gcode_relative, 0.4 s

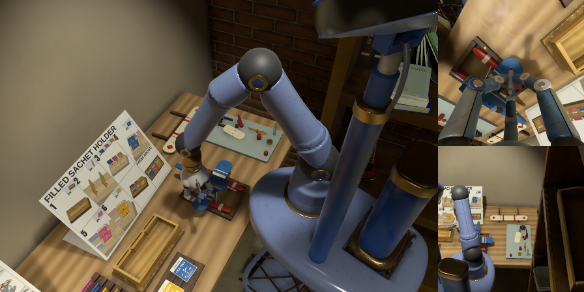R 359 199 110, -2 -2 -100, 87 49 -2, 7, tips 0 -13 146, 10 5 146, -9 5 146. Base. Camera -171 614 1075, 48 -48 -74, -74 -67 -5

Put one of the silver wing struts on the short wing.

G91 G1 X0.0 Y-0.2 Z-5.9 A-0.3 B0.7 C0.0 S0.0
